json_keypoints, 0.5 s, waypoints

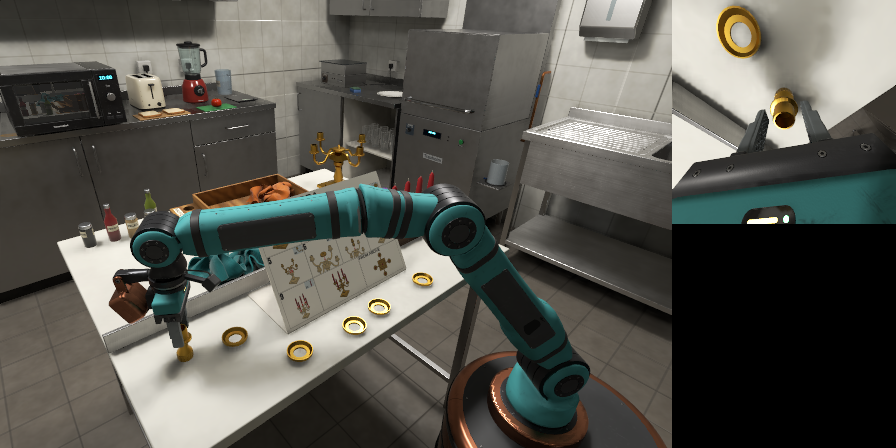R 705 664 70, 0 0 -100, -72 69 0, 46. Base. Camera 83 970 663, 52 -71 -47, -80 -60 2
{"arm": {"points": [705.6, 663.7, 190.4, 729.2, 641.2, 70.2, 681.5, 686.8, 70.5]}, "base": [0.0, 0.0, 0.000]}

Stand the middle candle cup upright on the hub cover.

{"arm": {"points": [705.3, 663.3, 188.6, 714.5, 654.7, 68.5, 695.7, 672.6, 68.6]}, "base": [0.1, 0.2, 0.000]}
